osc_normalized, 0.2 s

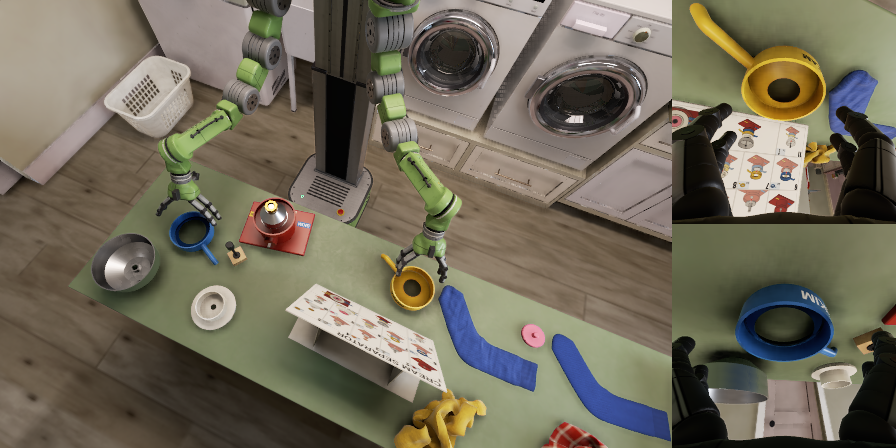R 727 -217 77, 46 11 -88, -24 97 0, 126, tips 18 -98 131, 18 97 133, -18 97 133, -18 -97 133. L 590 562 118, 45 14 -88, -28 96 1, 117, tips 18 66 147, 18 -66 146, -18 -66 147, -18 66 147. Base. Camera 981 417 1080, -40 -15 -90, -41 91 3

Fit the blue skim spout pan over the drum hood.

[0.000, 0.000, 0.000, 0.000, 0.000, 0.000, -1.00, 0.000, 0.000, 0.000, 0.000, 0.000, 0.000, 0.000, 0.000, 0.000, 0.000, 0.000, 0.000, 0.000, 0.000, 0.000, 0.000, 0.000, 0.000, -0.85, 0.000, 0.000, 0.000, 0.000, 0.000, 0.000, 0.000, 0.000, 0.000, 0.000, 0.000, 0.000, 0.000, 0.000, 0.000]
